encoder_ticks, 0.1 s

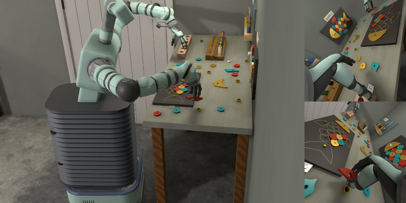R joints 88 86 -65 107 129 -63 -7, 546 -232 62, 0 -1 -100, 48 88 -1, 25, tips 13 21 104, 18 58 105, 3 59 105. L joints -41 109 65 115 129 -58 5, 480 319 104, 0 0 -100, -76 65 0, 81, tips 13 10 103, 18 -89 104, 3 -90 105. Torso joints 117. Base. Camera 474 -1716 897, -7 86 -50, 100 5 -6
3050,3032,1310,3268,3517,1332,1966,25,13,21,104,18,58,105,3,59,105,1576,3290,2782,3358,3513,1390,2106,81,13,10,103,18,-89,104,3,-90,105,117,0,0,2048

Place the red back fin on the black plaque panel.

3091,3013,1278,3328,3375,1375,2183,10,14,29,102,17,52,104,3,55,104,1576,3289,2782,3358,3513,1390,2106,81,13,10,103,18,-89,104,3,-90,105,117,0,0,2048
